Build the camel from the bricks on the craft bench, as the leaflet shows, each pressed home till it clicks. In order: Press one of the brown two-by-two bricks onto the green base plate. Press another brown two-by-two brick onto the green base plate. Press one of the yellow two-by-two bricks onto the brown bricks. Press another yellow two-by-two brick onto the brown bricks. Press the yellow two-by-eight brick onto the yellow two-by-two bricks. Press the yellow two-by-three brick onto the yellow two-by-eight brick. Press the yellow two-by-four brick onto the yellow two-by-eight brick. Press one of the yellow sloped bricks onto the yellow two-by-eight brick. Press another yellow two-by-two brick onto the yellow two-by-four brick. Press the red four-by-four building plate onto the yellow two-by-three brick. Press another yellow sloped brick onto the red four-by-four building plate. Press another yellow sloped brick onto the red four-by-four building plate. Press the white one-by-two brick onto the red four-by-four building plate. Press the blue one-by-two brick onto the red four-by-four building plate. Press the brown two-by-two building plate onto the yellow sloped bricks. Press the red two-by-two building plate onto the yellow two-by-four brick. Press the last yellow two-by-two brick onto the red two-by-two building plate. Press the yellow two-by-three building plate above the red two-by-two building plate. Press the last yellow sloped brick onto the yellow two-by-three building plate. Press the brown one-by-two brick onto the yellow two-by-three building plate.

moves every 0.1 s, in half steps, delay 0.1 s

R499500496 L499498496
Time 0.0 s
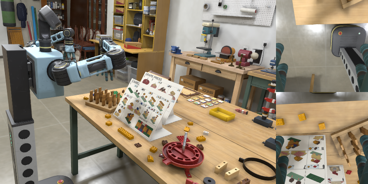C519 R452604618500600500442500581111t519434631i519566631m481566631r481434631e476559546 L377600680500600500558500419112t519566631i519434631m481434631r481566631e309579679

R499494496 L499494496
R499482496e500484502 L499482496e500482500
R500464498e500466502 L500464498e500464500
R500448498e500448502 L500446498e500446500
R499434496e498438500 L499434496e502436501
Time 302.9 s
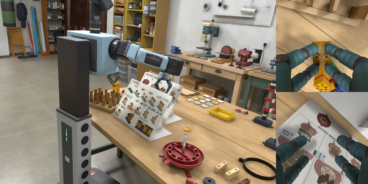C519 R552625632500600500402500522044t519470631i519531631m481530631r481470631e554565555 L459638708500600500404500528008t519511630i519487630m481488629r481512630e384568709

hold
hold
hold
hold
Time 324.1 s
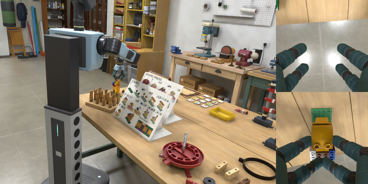C519 R466640736494599512406498466024t519480630i519521631m481505626r481495626e496577657 L404626755500600500416500445046t519531631i519469631m481470631r481531631e338564715

R499508496
R501512498
R501516498
R501522498
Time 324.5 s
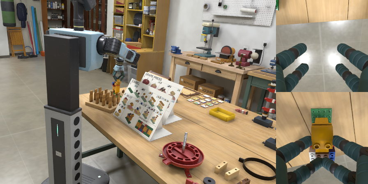C519 R466641736494599512406499466024t519480630i519521631m481505626r481495626e496577657 L403626755500600500416500445046t519531631i519469631m481470631r481531631e338564715

hold
hold
hold
hold
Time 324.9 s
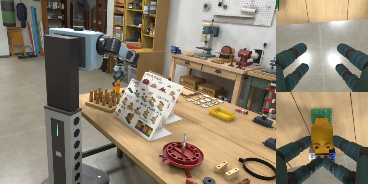C519 R466642736494599512406498466024t519480630i519521630m481505626r481495626e495578657 L403626755500600500416500445046t519531631i519469631m481470631r481531631e338564715

R501508498t500515495i500476491m500487493r500513493
R501502498t500499500i500499500m500500501r500499500
R501500498t500498500i500502500m500502500r500498500
R501496498t500496500i500504500m500504500r500496500
R499490496t500490501i500509500m500516502r500485503
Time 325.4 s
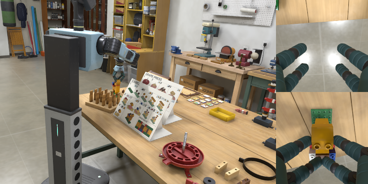C519 R466642736494599512406498466029t519478630i519524631m481507627r481493626e495578657 L404626755500600500416500445046t519531631i519469631m481470631r481531631e338565715

R499478494t500489501i500510500m500518503r500482504
R493462487500500500500t500494501i500506500m500518504r500482504e511482502
R483448479498500500500i500501500m500512502r500488502e515476501
R456434455493500498500r500492501
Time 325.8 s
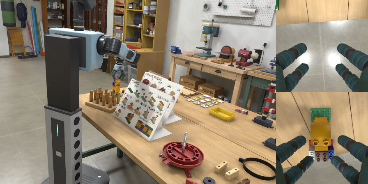C519 R465639735494599512406498466047t519468631i519532631m481525630r481476630e496577657 L403626755500600500416500445046t519531631i519469631m481470631r481531631e338564715

R425428427488500495500m500504500
R401426404486500493500
R390434393484500492500
R398456399484500494500
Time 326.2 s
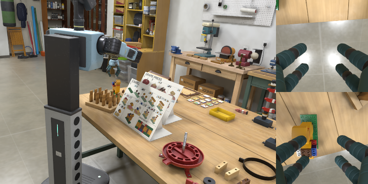C519 R454627724497600507406499466045t519469631i519531631m481530630r481470631e499573657 L404626755500600500416500445046t519531631i519469631m481470631r481531631e338564715

R416480413486500495500
R442502440
R466514463
R485514481
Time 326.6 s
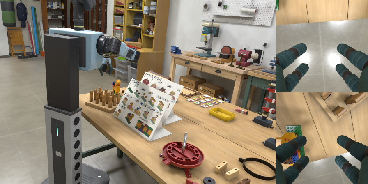C519 R441624712500600501406500466045t519469631i519531631m481530630r481470631e496574658 L403626755500600500416500445046t519531631i519469631m481470631r481531631e338564715

hold
hold
R499500496
hold
hold
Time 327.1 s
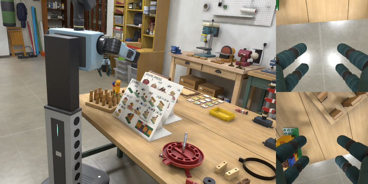C519 R439626710500600500406500466045t519469631i519531631m481530630r481470631e496575658 L403626755500600500416500445046t519531631i519469631m481470631r481531631e338564715

B498498495
B494494482
B487488464
B482483449
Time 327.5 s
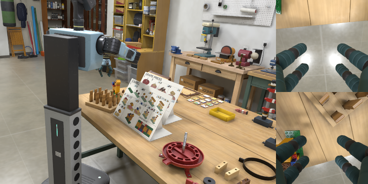C519 R443626708500600500405500469045t519469631i519531631m481530630r481470631e497575655 L409626753500600500415500448046t519531631i519469631m481470631r481531631e341564715

B479480441
B479481441
B481483450
B487488465
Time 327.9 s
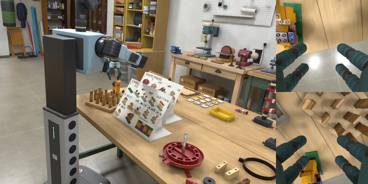C519 R463626686499600500401499486045t519469631i519531631m481530630r481470631e507575628 L438625737500600500407500463046t519531631i519469631m481470631r481531631e362564713

B495495483
B505502491
B516507485
B527510472
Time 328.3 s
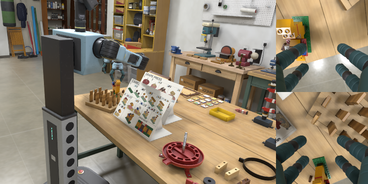C519 R468625682500600500400500492045t519469631i519531631m481530630r481470631e509575617 L445625734500600500405500469046t519531631i519469631m481470631r481531631e372564712

B537512461
B543513454
B545514451
B543514453
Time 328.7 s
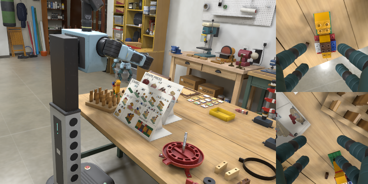C519 R486626690499600500400499504045t519469631i519531631m481530630r481470631e517575620 L469626745500600500402500480046t519531631i519469631m481470631r481531631e390564729

B537513459
B529510469
B519506480
hold
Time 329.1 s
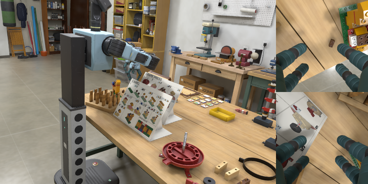C519 R502626696499600500401499515045t519469631i519531631m481530630r481470631e526575622 L491626752500600500400500491046t519531631i519469631m481470631r481531631e413564747

hold
hold
hold
hold
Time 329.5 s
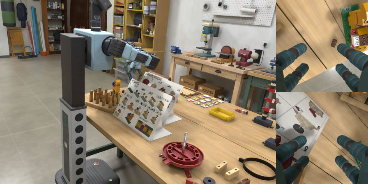C519 R502625695500600500401500515045t519469631i519531631m481530630r481470631e527575623 L492625751500600500400500492046t519531631i519469631m481470631r481531631e416564748

hold
hold
hold
hold
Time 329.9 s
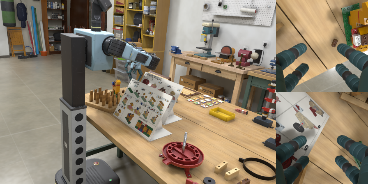C519 R503626696499600500401499515045t519469631i519531631m481530630r481470631e527575623 L493626752500600500400500492046t519531631i519469631m481470631r481531631e416564748

hold
hold
hold
L496490501
